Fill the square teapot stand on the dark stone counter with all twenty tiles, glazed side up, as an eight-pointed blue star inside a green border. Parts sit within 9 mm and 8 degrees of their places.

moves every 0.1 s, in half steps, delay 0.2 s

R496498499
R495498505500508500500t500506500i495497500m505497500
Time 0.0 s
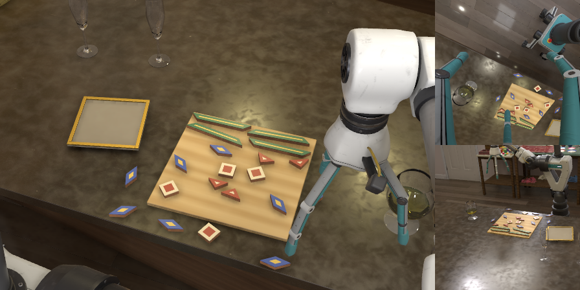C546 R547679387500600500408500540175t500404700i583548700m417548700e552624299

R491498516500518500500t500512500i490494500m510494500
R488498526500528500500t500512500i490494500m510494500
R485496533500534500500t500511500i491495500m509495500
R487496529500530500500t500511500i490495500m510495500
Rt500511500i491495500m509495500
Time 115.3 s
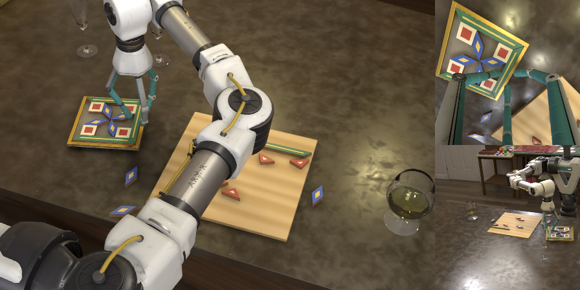C546 R456737504500600501599500485031t500477700i519511699m481511699e511675434

R545488488500550500500
R548492486500550500500
R554492485500550500500
R556494484500550500500
R558496484498550500500
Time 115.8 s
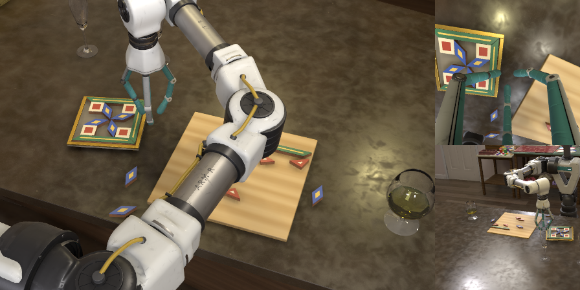C546 R465734502500600501586501449031t500477700i519511699m481511699e518674429

R558498484498550500500
R560498483498550500500
R560498485500550498500
R560496483500548498500
R558498484500548498500
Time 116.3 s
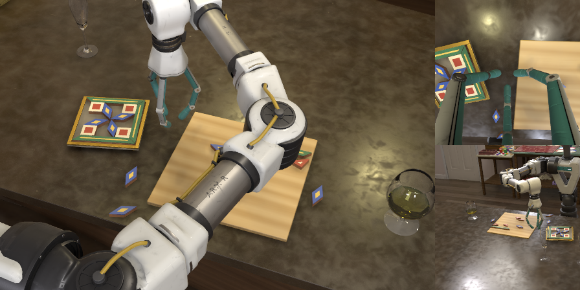C546 R477734499499600500563501422031t500477700i519511699m481511699e526674423

R560498483500550500500
R558498484500550500500
R560498485500550500500
R558496486500550500500
R558498484500550500500
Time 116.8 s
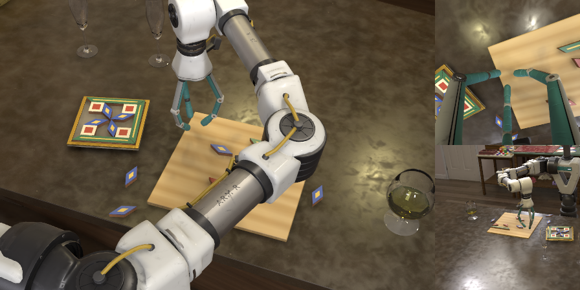C546 R489734496500600500536500407031t500477700i519511699m481511699e531674418

R560498483500550500500
R560498483500550498500
R560496483500550498500
R558496484500550500500
R558496484500550500500
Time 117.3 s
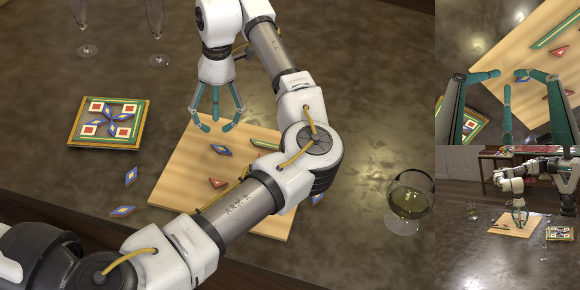C546 R502734493500600500501500400031t500477700i519511699m481511699e537675412

R558498484500548500500
R558498486500548500500
R560498485500550500500
R558498486500550500500
R556498484500550498500
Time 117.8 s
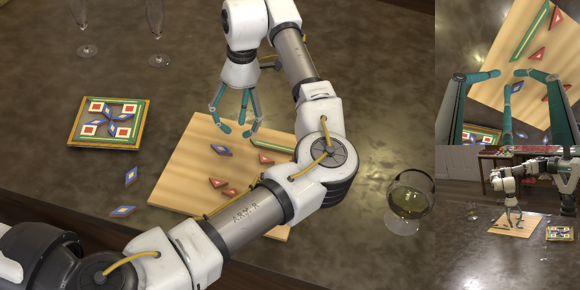C546 R514734490500600500466500406031t500477700i519511699m481511699e542675406

R554498485500550498500
R550498485500550500500
R547500488500550500500
R541502489500550500500e510498486
R535502490500548500500
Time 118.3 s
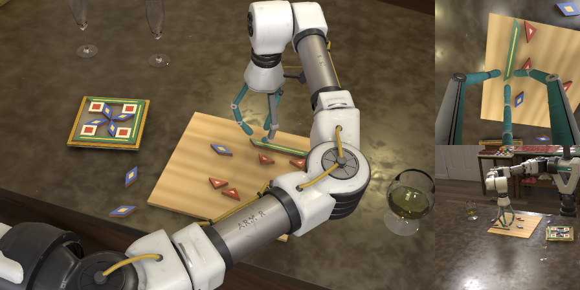C546 R526734488500600500435500424031t500477700i519511699m481511699e545675401

R531502491500550500500
R525502492500550500500
R519504493500550500500
R513506496500548498500
R510506496500542498500
